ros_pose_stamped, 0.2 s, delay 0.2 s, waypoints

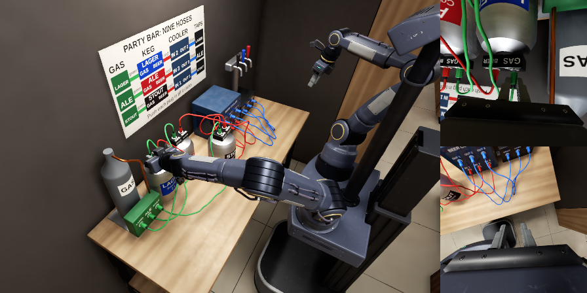R 274 -332 1163, 25 -5 -97, -21 -98 0, 31. L 695 323 1033, 86 -23 -46, 26 97 1, 14. Base. Camera 106 814 1759, 36 -64 -68, -86 -50 1
right_pose: {position: {x: 0.2743, y: -0.3324, z: 1.1628}, orientation: {x: 0.986, y: -0.103, z: 0.128, w: 0.014}}
right_gripper: {position: 0.0308}
left_pose: {position: {x: 0.6950, y: 0.3229, z: 1.0334}, orientation: {x: 0.112, y: 0.847, z: -0.065, w: 0.516}}
left_gripper: {position: 0.0137}
base: {forward: 0.0000, left: 0.0000, turn_left: 0.000}

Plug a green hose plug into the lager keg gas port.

right_pose: {position: {x: 0.2745, y: -0.3323, z: 1.1630}, orientation: {x: 0.986, y: -0.103, z: 0.128, w: 0.014}}
left_pose: {position: {x: 0.6957, y: 0.3234, z: 1.0182}, orientation: {x: 0.114, y: 0.852, z: -0.065, w: 0.508}}
left_gripper: {position: 0.0000}
base: {forward: 0.0001, left: 0.0000, turn_left: 0.000}
